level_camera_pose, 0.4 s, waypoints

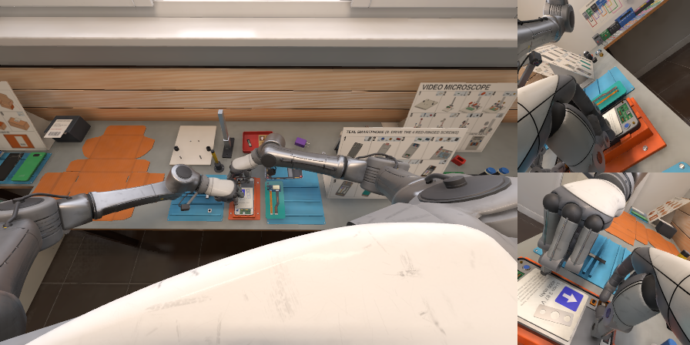R -82 715 363, -14 97 -18, -99 -14 0, 1, tips 18 39 122, 19 63 124, 7 49 68, -11 46 60. L -87 706 273, 31 95 -1, -95 31 1, 0, tips 22 -48 87, 21 -47 133, 6 -47 80, -11 -44 71. Base. Head -18 60. Camera 744, 0 87 50, 100 0 0
R480679341486597482401486500001t500500500i500500500m500500500r500500500 L478676318531595499405531501000t500500500i500500500m500500500r500500500 B500500500 E500500

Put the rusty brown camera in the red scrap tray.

R480676341486597482401486500000t500504499i500495498m500499502r500499502 L478679318530595500405531501000t501500500i499507497 E501500
